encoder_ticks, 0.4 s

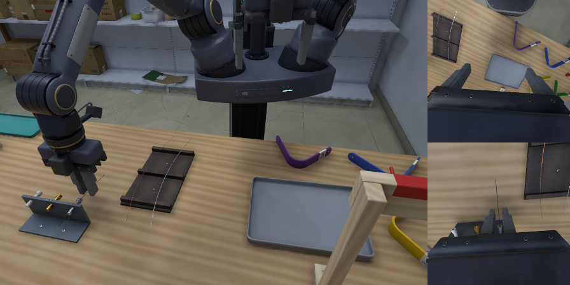R joints 27 45 -6 74 -16 49 -5, 513 -480 53, 4 -1 -100, 29 96 0, 14. L joints -49 42 -11 73 -8 78 42, 438 -81 285, 0 0 -100, 0 100 0, 110. Torso joints 510. Base. Camera 932 -221 483, -78 4 -62, 8 100 -4
2354,2557,1979,2890,1866,2609,1990,14,1494,2532,1924,2880,1955,2936,2530,110,510,0,0,2048

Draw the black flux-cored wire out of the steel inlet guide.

2354,2555,1978,2895,1866,2606,1991,0,1494,2531,1924,2880,1955,2936,2531,110,510,0,0,2048
